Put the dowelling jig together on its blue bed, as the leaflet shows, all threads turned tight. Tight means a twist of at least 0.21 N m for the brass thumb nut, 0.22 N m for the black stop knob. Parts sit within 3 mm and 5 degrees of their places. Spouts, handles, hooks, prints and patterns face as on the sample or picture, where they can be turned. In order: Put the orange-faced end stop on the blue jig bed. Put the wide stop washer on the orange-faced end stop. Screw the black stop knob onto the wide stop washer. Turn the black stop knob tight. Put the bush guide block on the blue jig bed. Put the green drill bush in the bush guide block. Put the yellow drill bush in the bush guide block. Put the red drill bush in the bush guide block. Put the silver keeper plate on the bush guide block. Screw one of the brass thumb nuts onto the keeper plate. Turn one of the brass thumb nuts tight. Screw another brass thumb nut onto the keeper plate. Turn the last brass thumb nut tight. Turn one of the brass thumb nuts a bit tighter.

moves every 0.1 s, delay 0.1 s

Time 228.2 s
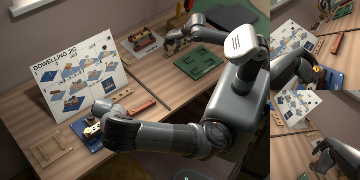C550 R554775555500600500409500541014t517525623i525567625m506544575r487540567e661745522 L477786455500600501504501400024t521475624i525434625m506435624r486457557e496680365

L500488499500499500500t497502500i501495499m500496500r500502504e503498492
L498484497500495500500t497506500i501491499m500492500r500501505e504499486
L494484494500489500500t498506500m500493501r500501505e504503478
L489490491499482500500r500501505e500519470
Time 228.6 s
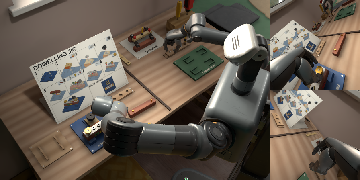C550 R554775555500600500409500541014t517525623i525567625m506544575r487540567e661745522 L477780454500600501510501400036t518480624i526427624m506428624r487458561e497679362

L485498488500477500500t499502500r500501505e499528468
L481501485501474500500m500499500e501525473
L481501485500472500500
L482501486500472500500
